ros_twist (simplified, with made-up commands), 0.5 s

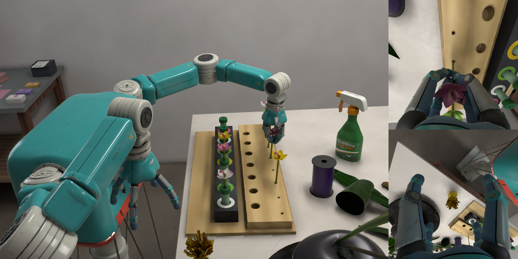R 270 -261 310, 0 0 -100, 0 100 0, 126, tips 0 -73 123, 72 0 123, 0 72 123, -72 0 123. L 526 354 125, -6 4 -100, -59 -81 1, 3, tips 0 4 124, 11 0 124, 0 -12 124, -10 0 124. Base. Camera 562 -931 869, -21 85 -47, 98 20 -7

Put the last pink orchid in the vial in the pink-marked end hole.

right_twist: {linear: {x: 0.000, y: 0.000, z: 0.000}, angular: {x: 0.00, y: 0.00, z: 0.00}}
right_gripper: {position: 0.126}
right_thumb: {thumb_x: 0.000, thumb_y: 0.000, thumb_z: 0.000}
right_index: {index_x: 0.000, index_y: 0.000, index_z: 0.000}
right_middle: {middle_x: 0.000, middle_y: 0.000, middle_z: 0.000}
right_ring: {ring_x: 0.000, ring_y: 0.000, ring_z: 0.000}
left_twist: {linear: {x: -0.021, y: 0.012, z: 0.124}, angular: {x: 0.00, y: 0.00, z: 0.00}}
left_gripper: {position: 0.000}
left_thumb: {thumb_x: 0.000, thumb_y: -0.017, thumb_z: -0.012}
left_index: {index_x: -0.025, index_y: 0.000, index_z: -0.015}
left_middle: {middle_x: 0.000, middle_y: 0.023, middle_z: -0.013}
left_ring: {ring_x: 0.025, ring_y: 0.000, ring_z: -0.014}
cmd_vel: {linear: {x: 0.000, y: 0.000}, angular: {z: 0.000}}
